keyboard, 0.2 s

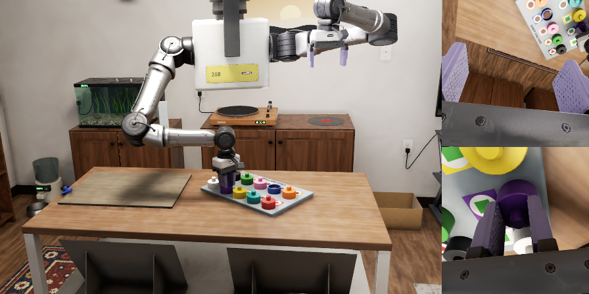R 1 649 1628, 1 100 0, -77 1 -64, 28. L 336 203 1526, 0 100 0, -100 0 -6, 94. Base. Camera 705, -1 30 95, 100 3 0

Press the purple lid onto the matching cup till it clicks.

R> a5 r21 w1 k1 z6
